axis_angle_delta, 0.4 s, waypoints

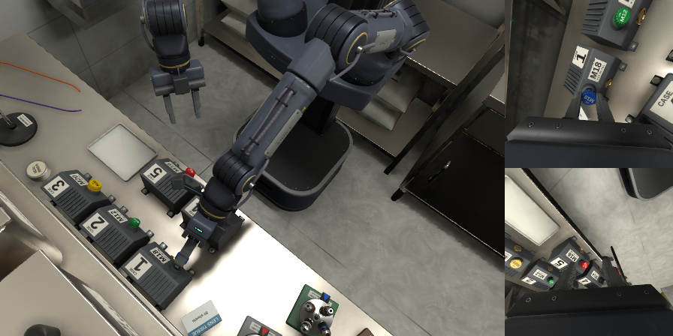R 563 -60 165, 19 31 -93, -86 51 0, 50. L 791 157 86, 71 0 -71, -68 -28 -68, 26. Camera 893 351 840, -42 -26 -87, -64 77 8

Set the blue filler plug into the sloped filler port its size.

right position: -0.1 0.0 0.0; rotation: -0.84 0.46 0.28 0.1
left position: 0.8 0.1 -0.7; rotation: 0.71 0.02 -0.70 5.2; gripper: 0.0
